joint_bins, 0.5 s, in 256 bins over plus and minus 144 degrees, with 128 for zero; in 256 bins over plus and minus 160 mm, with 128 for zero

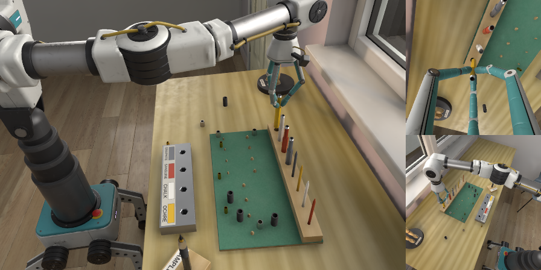R joints 95 14 -79 33 -100 94 30, 766 -121 874, 0 0 -100, -98 20 0, 5, tips 0 -10 199, 7 5 198, -8 5 199. Torso joints 264. Base. Camera 499 -843 1411, 4 76 -65, 99 -12 -8

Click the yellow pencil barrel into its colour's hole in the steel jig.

127 143 131 153 130 133 131 0 128 128 128 129 127 128 128 128 128 127 128 128 128
